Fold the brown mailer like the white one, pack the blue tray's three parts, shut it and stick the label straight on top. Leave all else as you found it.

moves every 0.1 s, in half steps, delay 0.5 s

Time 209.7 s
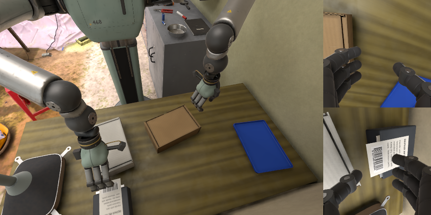C556 R453637271512587452520450416048t500467645i523532647m500532647r477532647e379545326 L551634348513599503588488546050t500535645i523467647m500467647r477467647e576535405

R505526485506500502500
R506528483506500502500
R505522485504500501500
R503518486504500501500
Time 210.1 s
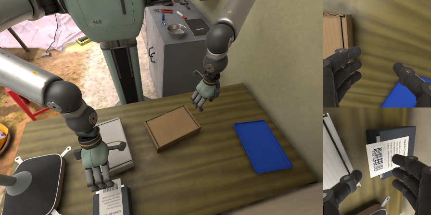C556 R453638270512587452520451415048t500467645i523532647m500532647r477532647e380545326 L551634348512599503588488546050t500535645i523467647m500467647r477467647e576535404

R502516488
R500512489
R499508491501500498500
R500504494
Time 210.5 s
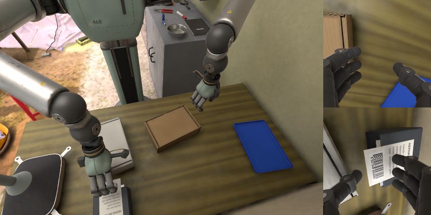C556 R455644266510589456521454413048t500467645i523532647m500532647r477532647e384549326 L551634348512599503588488546050t500535645i523467647m500467647r477467647e576535404

hold
R497498501500500500500
hold
hold
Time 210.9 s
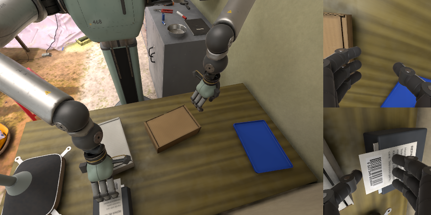C556 R456647264510590457521455413048t500467645i523532647m500532647r477532647e387551326 L551634348512599503588488546050t500535645i523467647m500467647r477467647e576535404

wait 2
Rt500504500i500496500m500496500r500496500
R499498502498500499500t500505500i500494500m500494500r500495500
Rt500505500r500495500
R497500503496500499500t500505500i500494500m500494500r500495500
R496498505494500498500t500505500i500494500m500494500r500495500
R495498507492500499500t500505500i500494500m500494500r500495500
